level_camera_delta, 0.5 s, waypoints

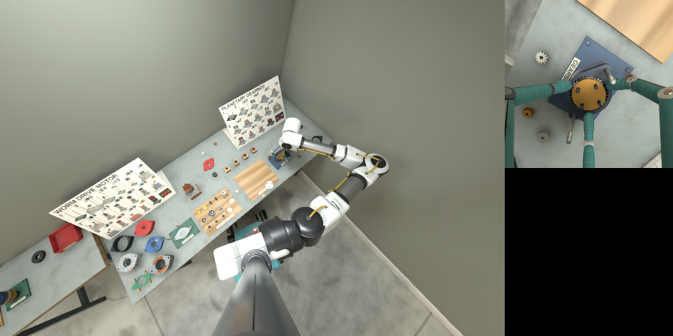R 179 956 455, 0 100 0, -67 0 75, 54, tips 0 -34 199, 31 17 199, -27 16 199. Base. Camera 1012, 0 93 36, 100 0 0

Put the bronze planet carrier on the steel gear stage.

R506471513500500500501t500500500i500500501m498501501 B500500500
